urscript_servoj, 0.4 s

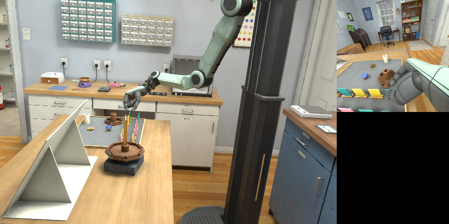R joints 53 17 69 50 -77 -24, 539 -280 80, 19 64 -75, 93 -36 -7, 5, tips 20 39 149, 21 73 150, 8 52 89, -13 48 80. Torso joints 829. Base. Camera 639 1329 601, -19 -93 -31, -98 18 6
servoj([0.9297, 0.2977, 1.2110, 0.8752, -1.3382, -0.4233])
rq_move(245)
set_thumb([0.020, 0.039, 0.149])
set_index([0.021, 0.073, 0.150])
set_middle([0.008, 0.052, 0.089])
set_ring([-0.013, 0.048, 0.080])
set_torso([0.829])
set_base([0.000, 0.000, 0.0000])

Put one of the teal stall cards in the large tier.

servoj([0.9268, 0.2957, 1.2104, 0.8702, -1.3295, -0.4249])
rq_move(244)
set_thumb([0.019, 0.039, 0.149])
set_middle([0.009, 0.052, 0.090])
set_base([0.000, 0.000, -0.0002])
